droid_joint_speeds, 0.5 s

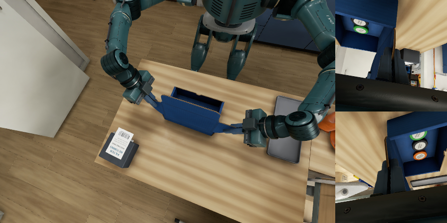R joints 105 31 -94 54 120 -82 -59, 620 -180 1030, 12 45 -88, -99 15 -6, 2. L joints 95 28 -86 54 128 -72 -64, 634 103 1005, 12 -70 -70, 99 10 7, 2. Torso joints 315. Base. Camera 795 -3 1583, -27 -20 -94, -32 94 -11

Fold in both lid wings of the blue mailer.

[0.18, 0.28, -0.23, 0.73, -0.23, 0.51, 1.16, 1.00, 0.23, 0.38, -0.39, 0.95, -0.41, 0.86, 1.24, 1.00, 0.001, 0.000, 0.000, 0.000]
